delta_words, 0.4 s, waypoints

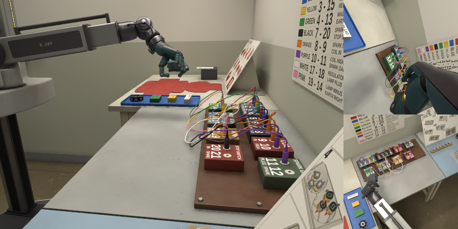R 4 161 965, -1 87 -50, 100 -2 -6, 13, tips 18 25 104, 17 70 106, 6 36 87, -8 32 78, -18 33 70. Base. Camera 314, -1 30 95, 100 2 0

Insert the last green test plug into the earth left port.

R left 14 up 1 near 1 tipaway 3 cw 1 close 1t500500501i500499500m500500500r500500499l500500500 B500500500
